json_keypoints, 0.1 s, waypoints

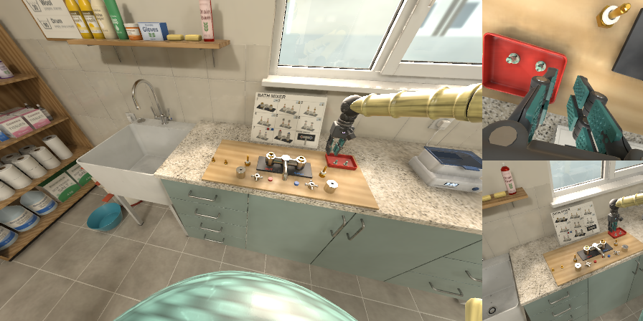R 857 -347 103, -1 0 -100, 6 100 0, 26. Base. Camera 133 12 612, 74 12 -66, 16 -99 0
{"arm": {"points": [857.8, -346.6, 222.8, 855.8, -369.7, 102.8, 858.3, -324.0, 102.7]}, "base": [0.0, 0.0, 0.000]}

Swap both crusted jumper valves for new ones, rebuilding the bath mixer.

{"arm": {"points": [846.5, -277.6, 243.5, 844.6, -300.5, 123.5, 846.7, -254.8, 123.5]}, "base": [0.2, 0.0, 0.000]}
